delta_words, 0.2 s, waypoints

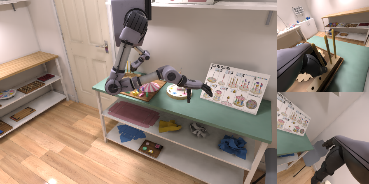R 317 579 871, 36 92 -13, 93 -35 11, 96, tips 15 -12 123, 26 105 124, 5 106 125, -16 106 122, -40 102 103. L -83 817 1774, -18 94 29, 88 2 48, 1, tips 15 -38 124, 21 -55 125, 5 -53 125, -11 -40 65, -27 -38 59. Base. Camera 885, -2 52 85, 100 4 0

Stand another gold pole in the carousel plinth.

R right 0t500500500i500500500m500500500r500500500 L up 6 close 1t501493498i500503499m500502499r500500497l500500497 B500500500
